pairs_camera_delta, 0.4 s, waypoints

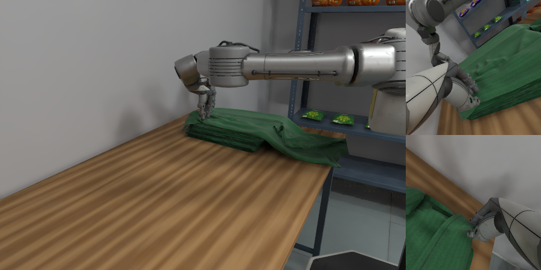R 38 -145 1473, 21 95 24, -83 4 56, 0, tips 17 43 135, 25 59 136, 6 58 136, -11 52 131. L 7 -78 1251, 1 93 37, -43 34 -84, 13, tips 16 -37 135, 24 -66 136, 7 -67 137, -11 -65 132. Base. Camera 475, 0 -93 -36

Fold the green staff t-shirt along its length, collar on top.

R: position x=+0 y=+0 z=+0 grip=+1 thumb thumb_x=+1 thumb_y=+13 thumb_z=-3 index index_x=+0 index_y=-6 index_z=-3 middle middle_x=+0 middle_y=-5 middle_z=-2 ring ring_x=+0 ring_y=+0 ring_z=+0 | L: position x=-9 y=-21 z=+1 rotation rx=-2.5 ry=-9.0 rz=-2.4 grip=+6 thumb thumb_x=-1 thumb_y=+6 thumb_z=+0 index index_x=+0 index_y=-4 index_z=+0 middle middle_x=+0 middle_y=-2 middle_z=-1 ring ring_x=+0 ring_y=-5 ring_z=+0 | base forward=+0 left=+0 turn_left=+0.0
